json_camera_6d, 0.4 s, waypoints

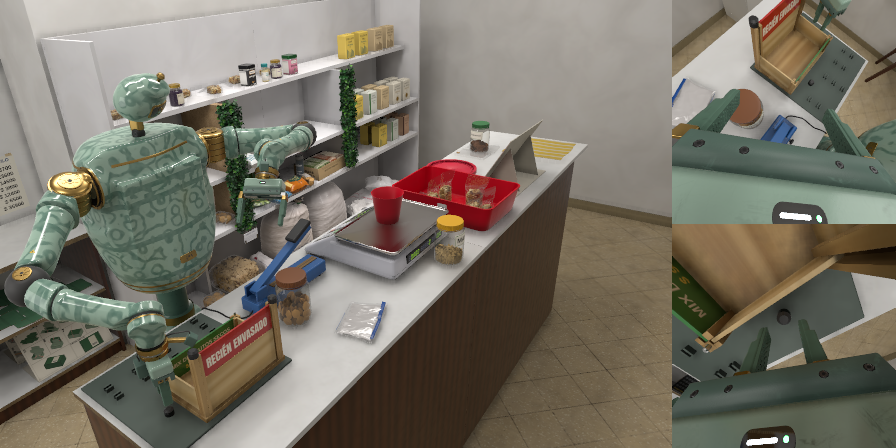R -398 394 1219, 5 90 44, 54 35 -77, 38. L -214 -9 1481, -10 95 -29, -98 -4 19, 110. Base. Camera 942, -5 -90 -44
{"right": {"position": [-0.398, 0.394, 1.219], "rotation": [0.843, -0.275, 0.462, 0.535, 0.350, -0.769], "gripper": 0.038}, "left": {"position": [-0.214, -0.009, 1.481], "rotation": [-0.172, -0.304, -0.937, -0.980, -0.040, 0.193], "gripper": 0.110}, "base": [0.000, 0.000, 0.000]}

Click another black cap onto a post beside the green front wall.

{"right": {"position": [-0.394, 0.438, 1.240], "rotation": [0.842, -0.276, 0.463, 0.537, 0.345, -0.770], "gripper": 0.038}, "left": {"position": [-0.214, -0.009, 1.482], "rotation": [-0.172, -0.305, -0.937, -0.980, -0.040, 0.193], "gripper": 0.110}, "base": [0.000, 0.000, 0.000]}
